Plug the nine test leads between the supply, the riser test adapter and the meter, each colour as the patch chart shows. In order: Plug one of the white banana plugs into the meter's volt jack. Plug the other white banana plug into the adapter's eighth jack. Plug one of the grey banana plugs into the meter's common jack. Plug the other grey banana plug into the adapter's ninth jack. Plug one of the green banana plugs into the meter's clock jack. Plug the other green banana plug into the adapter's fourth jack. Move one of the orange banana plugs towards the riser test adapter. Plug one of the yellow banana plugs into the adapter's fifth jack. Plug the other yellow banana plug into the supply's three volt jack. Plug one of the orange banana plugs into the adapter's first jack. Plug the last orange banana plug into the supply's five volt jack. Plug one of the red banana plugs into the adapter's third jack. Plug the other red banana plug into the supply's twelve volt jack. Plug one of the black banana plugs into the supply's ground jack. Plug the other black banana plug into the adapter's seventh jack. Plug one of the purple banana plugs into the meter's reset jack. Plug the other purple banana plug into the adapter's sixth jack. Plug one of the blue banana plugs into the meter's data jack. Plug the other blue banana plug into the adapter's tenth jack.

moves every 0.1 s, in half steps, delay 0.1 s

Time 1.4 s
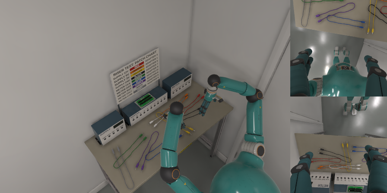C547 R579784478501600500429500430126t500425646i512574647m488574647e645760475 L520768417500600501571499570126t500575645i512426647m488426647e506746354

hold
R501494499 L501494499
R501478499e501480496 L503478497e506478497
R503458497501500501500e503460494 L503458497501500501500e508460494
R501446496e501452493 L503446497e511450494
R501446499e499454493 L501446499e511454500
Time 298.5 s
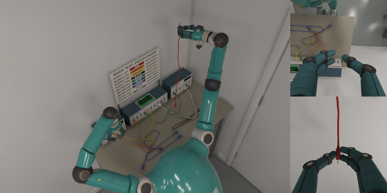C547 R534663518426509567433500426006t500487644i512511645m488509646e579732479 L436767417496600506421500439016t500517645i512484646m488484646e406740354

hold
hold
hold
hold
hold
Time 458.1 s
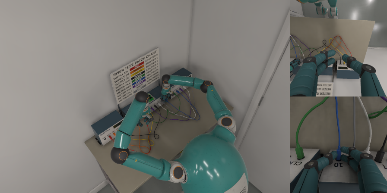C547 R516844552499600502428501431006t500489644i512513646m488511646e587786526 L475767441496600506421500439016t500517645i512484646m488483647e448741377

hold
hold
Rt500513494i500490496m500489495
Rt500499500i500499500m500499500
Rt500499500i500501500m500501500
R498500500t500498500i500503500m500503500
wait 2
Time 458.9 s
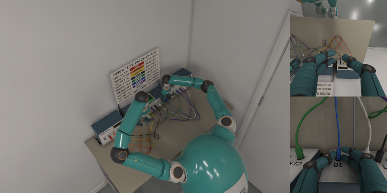C547 R516844552499600502428501431012t500485644i512515646m488514646e587786526 L475767441496600506421500439016t500517645i512484646m488483647e448741377

R500500500i500499500
Rt500500499
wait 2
R502486496e500486500
R508460490e510472498
R517440477m500501500
R530432459t500498501i500501500m500502500
R536430448498502500500
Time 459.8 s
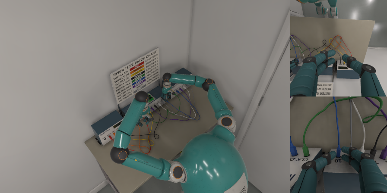C547 R518836549498600502428501431012t500486644i512515646m488514646e590781526 L475767441496600506421500439016t500517645i512484646m488483647e448741377

R537424444t500498501
R533424441500504500500t500498501i500501501
R533424441e536460492
R533424441500504500500e533458487
R533422441500504500500
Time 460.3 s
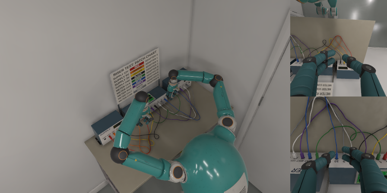C547 R528814532498600503426500433016t500483645i512516647m488516646e603769524 L475767441496600506421500439016t500517645i512484646m488483647e448741377

R533424441500504500500
R533418441
R533424441500502500500
R533424441500504500500e521454479
R533422441500504500500e521444473
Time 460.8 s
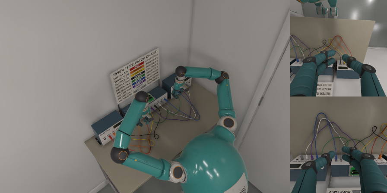C547 R537793516497600504424500436016t500483645i512516647m488516646e609759520 L475767441496600506421500439016t500517645i512484646m488483647e448741377

R533422441500504500500e519446471
R531426443500504500500e515448469
R528432447
R526440453500502500500
R520452463500502500500
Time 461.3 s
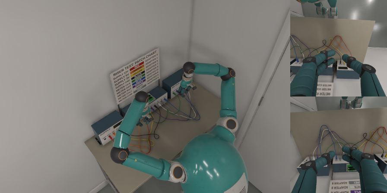C547 R545773501496600505422500438016t500483645i512516647m488516646e613747512 L475767441496600506421500439016t500517645i512484646m488483647e448741377

R513470477500502500500
R504488490
hold
hold
hold
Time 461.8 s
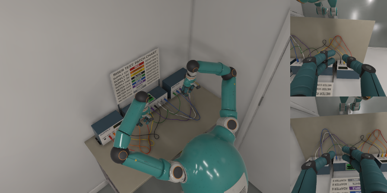C547 R547767497496600506421500439016t500483645i512516647m488516646e612745511 L475767441496600506421500439016t500517645i512484646m488483647e448741377

hold
Rt500496500i500504500m500504500 Lt500504500i500495500m500496500
Rt500487500i500513500m500513500 Lt500513500i500487500m500488500
Rt500480500i500520500m500521500 Lt500520500i500480500m500480500
Rt500475500i500525500m500525500 Lt500525500i500475500m500475500
Rt500474500i500527500m500527500 Lt500526500i500473500m500473500
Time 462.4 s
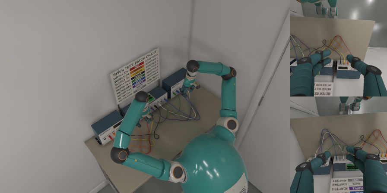C547 R547767497496600505421500439054t500463646i512534647m488535647e612745511 L475767441496600506421500439054t500536646i512465647m488465647e448741377

Rt500475500i500528500m500528500 Lt500526500i500472500m500472500
Rt500473499i500528499m500523500 Lt500528499i500477500m500472499
Rt500477499i500522499m500517500 Lt500521500i500483501m500478499
Rt500486500m500512500 Li500488500
Rt500495500m500509499 Lt500505499i500491499
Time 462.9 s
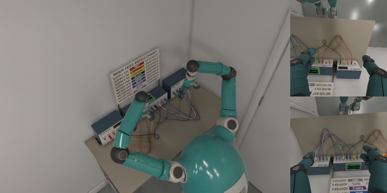C547 R547767497496600505421500439126t500426645i512573647m488569647e612745511 L475767441496600506421500439126t500573646i512431648m488427647e448741377

Rt500499500 Li500495499
hold
Lt500501500
hold
hold
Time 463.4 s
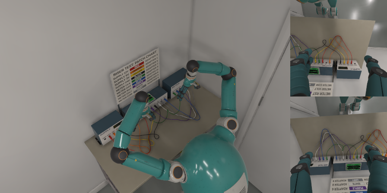C547 R547767497496600506421500439126t500425645i512574647m488574646e612745511 L475767441496600506421500439126t500575645i512426647m488426647e448741377

hold
hold
hold
hold
hold
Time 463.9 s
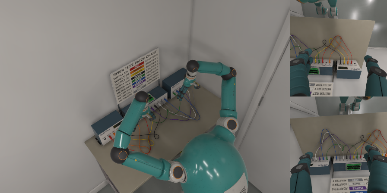C547 R547767497496600506421500439126t500425645i512574647m488574646e612745511 L475767441496600506421500439126t500575645i512426647m488426647e448741377

done
